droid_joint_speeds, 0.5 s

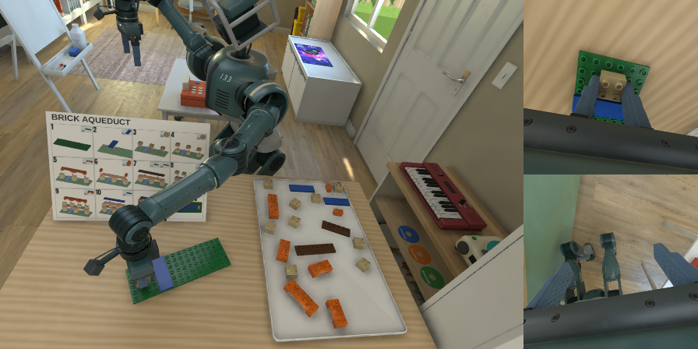R joints 149 47 -116 107 -48 98 -126, 359 -211 1074, 0 0 -100, 0 -100 0, 110. L joints 93 39 -101 25 -79 88 -20, 589 501 831, 0 -1 -100, -9 -100 1, 30. Torso joints 264. Base. Camera 645 894 1526, -52 -54 -66, -80 57 17

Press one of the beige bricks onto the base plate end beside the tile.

[-0.01, -0.02, 0.00, -0.02, 0.00, 0.00, 0.00, 0.00, -0.09, -0.07, 0.01, -0.14, 0.01, -0.04, -0.07, 1.00, -0.001, 0.000, 0.000, 0.000]
